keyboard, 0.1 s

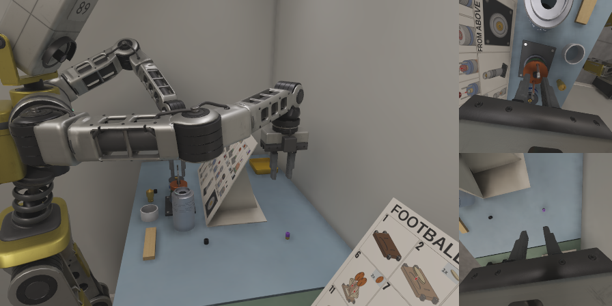R 139 330 716, -1 100 0, 98 1 18, 32. L -168 412 898, 0 100 0, -98 0 -18, 23. Base. Camera 1397, 0 35 93, 100 -1 0

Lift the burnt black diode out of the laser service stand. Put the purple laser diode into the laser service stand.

R> d8 f22
